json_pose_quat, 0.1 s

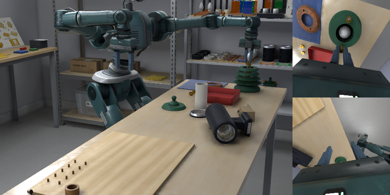R 443 -409 989, 0 0 -100, -99 -17 0, 61. L 553 386 923, -6 -3 -100, 93 37 -7, 13. Base. Camera 1691 -1503 1311, -69 67 -27, 70 71 -1
{"right": {"position": [0.443, -0.409, 0.989], "rotation": [0.001, 0.763, -0.646, 0.001], "gripper": 0.061}, "left": {"position": [0.553, 0.386, 0.923], "rotation": [0.019, -0.559, -0.828, 0.029], "gripper": 0.013}, "base": [0.000, 0.000, 0.000]}

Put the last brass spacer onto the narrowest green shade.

{"right": {"position": [0.444, -0.408, 0.989], "rotation": [0.002, 0.763, -0.646, 0.001]}, "left": {"position": [0.552, 0.386, 0.914], "rotation": [0.005, -0.558, -0.830, 0.007], "gripper": 0.000}}
